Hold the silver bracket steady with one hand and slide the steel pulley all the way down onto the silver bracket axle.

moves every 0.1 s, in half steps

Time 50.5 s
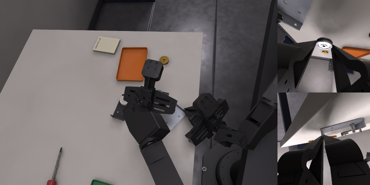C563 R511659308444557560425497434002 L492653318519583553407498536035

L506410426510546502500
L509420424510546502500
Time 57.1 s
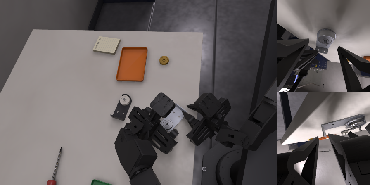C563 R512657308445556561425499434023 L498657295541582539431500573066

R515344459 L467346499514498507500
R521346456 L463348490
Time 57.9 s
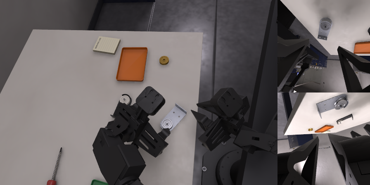C563 R517638301444556561425497434023 L493639291540582540431499572066

hold
hold
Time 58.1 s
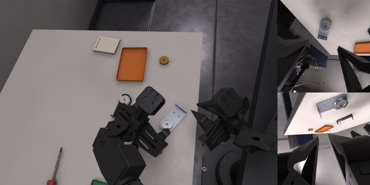C563 R517638301444556561425497434023 L493639291540582540431499572066

hold
hold
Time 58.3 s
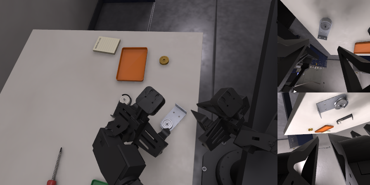C563 R517638301444556561425497434023 L493639291540582540431499572066

hold
hold
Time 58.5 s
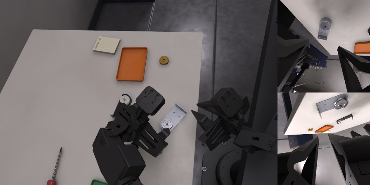C563 R517638301444556561425497434023 L493639291540582540431498572066

done
